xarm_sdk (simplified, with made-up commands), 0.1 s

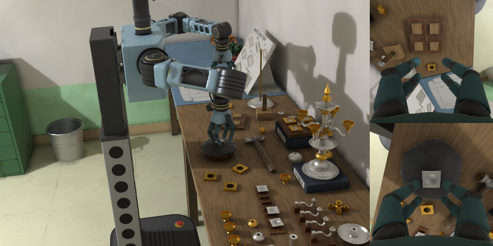R 324 -110 85, 0 0 -100, 88 48 0, 40, tips 19 -28 131, 19 29 131, -19 28 131, -19 -28 131. L 403 218 230, 2 9 -100, -94 33 1, 40, tips 18 28 131, 19 -28 131, -19 -28 131, -19 28 131. Base. Camera 8 -1685 967, 9 89 -45, 99 -14 -6
right.set_servo_cartesian([323.6, -109.6, 85.4, -179.8, -0.1, 118.6])
right.set_gripper_position(308)
right.move_thumb(18.8, -28.1, 131.2)
right.move_index(18.6, 28.5, 130.8)
right.move_middle(-18.6, 28.1, 131.1)
right.move_ring(-18.6, -27.6, 130.7)
left.set_servo_cartesian([402.9, 218.4, 229.6, 179.5, 5.6, -109.4])
left.set_gripper_position(305)
left.move_thumb(18.2, 28.0, 131.3)
left.move_index(18.6, -28.3, 131.2)
left.move_middle(-18.6, -28.2, 130.7)
left.move_ring(-18.6, 27.8, 130.7)
base.move(0.0, 0.0, 0.0)

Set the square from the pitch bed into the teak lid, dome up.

right.set_servo_cartesian([323.8, -109.3, 77.7, -180.0, -0.1, 118.6])
right.move_index(18.6, 28.3, 130.7)
right.move_ring(-18.6, -27.6, 130.6)
left.set_servo_cartesian([402.8, 218.4, 229.7, 179.6, 5.5, -109.4])
left.set_gripper_position(304)
left.move_index(18.6, -28.2, 131.2)
left.move_middle(-18.6, -28.8, 130.7)
left.move_ring(-18.6, 28.4, 130.7)
base.move(-0.1, 0.0, 0.0)
